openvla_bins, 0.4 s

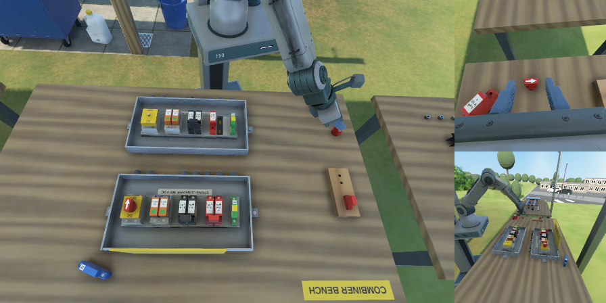R 337 -99 659, 67 32 67, 2 89 -45, 46. Base. Camera 606, 5 -45 -89

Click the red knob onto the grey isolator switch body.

143 144 161 128 131 131 107 128 128 128
